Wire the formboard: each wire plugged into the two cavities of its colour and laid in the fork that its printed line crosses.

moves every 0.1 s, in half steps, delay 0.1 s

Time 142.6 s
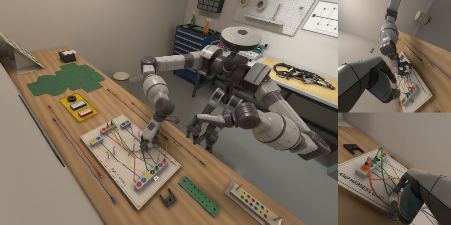C541 R495684381498600498432497426016t524532634i525584636m509554593e479624513 L546635360452579463573512432010t521463654i523421655m508446593e693634361

R500488500
hold
hold
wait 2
R500480500e499486502
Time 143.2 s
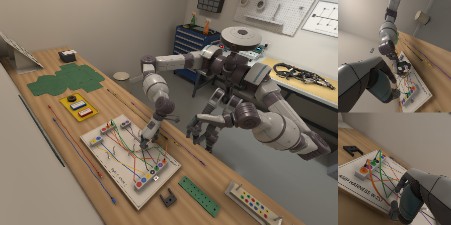C541 R495682381498600498432497426016t524532634i525584635m509554593e479623513 L546635360452579463573512432010t521463654i523421655m508446593e693634361

R500454500e498470504
R495414504
R490388510t500502500i500498500
R477384522t500505500i501495500
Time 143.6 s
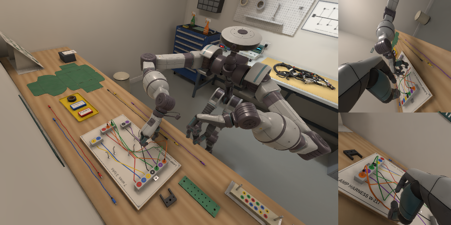C541 R494670382498600498432497426016t524532634i525583635m509554593e478615515 L546635360452579463573512432010t521463654i523421655m508446593e693634361

R467402532i501495500
R468434530i501495500
R475460521
R489484508t500501500
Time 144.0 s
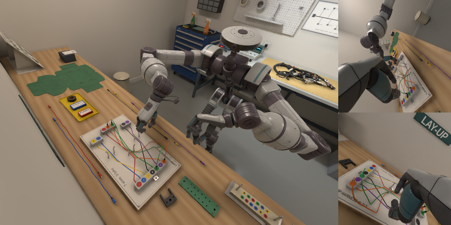C541 R488652387498600497432497426008t524537634i527578636m509554593e477608521 L546635361452579463573512432010t521463654i523421655m508446593e693634361

Rt500502500
Rt500498500 L500500500
R500500500t500502498i500496498m500500499
R499500502t500501500i499500500m500501500
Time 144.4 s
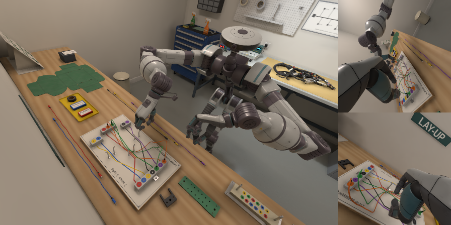C541 R488651388498600498432497426007t524538634i527577635m509554593e477608521 L546635360452579463573512432010t521463654i523421655m508446593e693634361

Rt500502500i500501500
Rm500500501
hold
R499500502t500501500i500498500 L499500502
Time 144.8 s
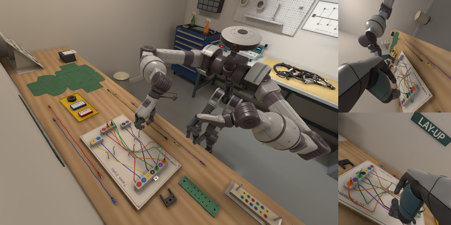C541 R487651388498600498432497426006t524539633i527577635m509554593e477608521 L546635361452579463573512432010t521463654i523421655m508446593e693634361

R492496511t500502499m500500499 L489500512
R479490527t501507497i501494497m500500497 L476502528501500498500
R457480554t500501500i500499500m500500499 L453504554502500496500
R441472577t500504499i501496499m500500498 L433504580501500494500e425496487
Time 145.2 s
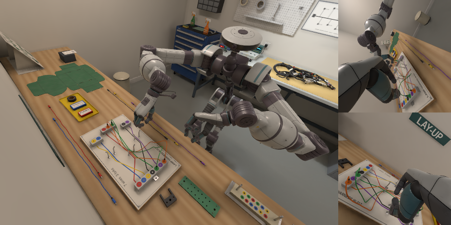C541 R484649393498600498433497426000t525544632i527572634m509554591e475608527 L541636366453580463573512432010t521463654i523421655m508446593e687635360

R425464594t499498502i499502502m500500502e487488602 L419504597502500492500e405492488
R421462601e490488608 L415504604502500492500e388492493
R419460604i499503501e495490608 L414506606502500492500e383498499
R422464604t500499500e499496604 L412508605502502492500e377494505
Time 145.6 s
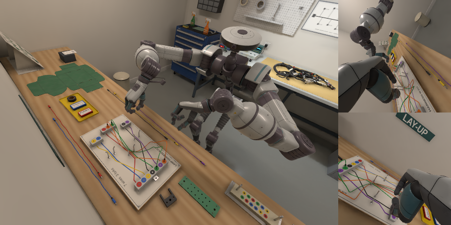C541 R468642414498600497432496426002t524542633i527574635m509554593e473606549 L524637387458583464573509433010t521463654i523421655m508446593e665633359

R420462603e504496599 L412506605504502493500e376492511
R420462603e508498595 L412506605504500493500e374492519
R420462603e511498590 L411508607504500493500e376490525
R424464600e513498582 L412506605501500494500e377486532
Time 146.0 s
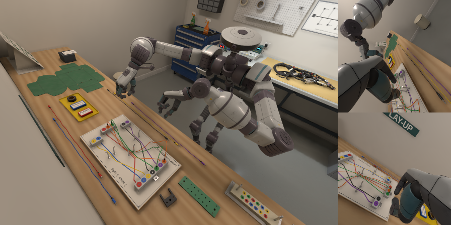C541 R451634435498600497432496426002t524542633i527575635m509554593e475605569 L506639409462587467574506433010t521463654i523421655m508446593e639631363

R433470587e513500568 L414508606501502494500e376488541
R444472570 L413506603503502495500e380486547
R461482547 L414514602504502493500e386490553
R477490531 L416528598504500493500e396498555
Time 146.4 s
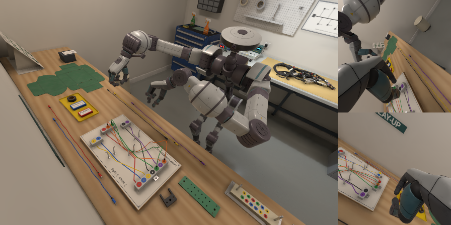C541 R439628450498600497432496426002t524542633i527575635m509554593e477606581 L488641431467589469573503432010t521463654i523421655m508446593e614628372

R491494513 L426556588503500495500
R495498504 L440588570502500496500
L463614544
L482624520e496568516
